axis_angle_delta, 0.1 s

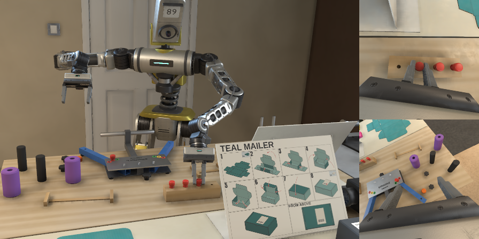R 474 -275 266, 65 17 -74, 26 -97 0, 92. L 669 291 59, 56 14 -82, 25 -97 1, 20. Base. Camera 1948 465 670, -94 -19 -28, -20 98 4

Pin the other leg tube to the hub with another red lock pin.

left position: 0.0 0.0 1.5; gripper: 0.1
base: 0.0 0.0 0.0
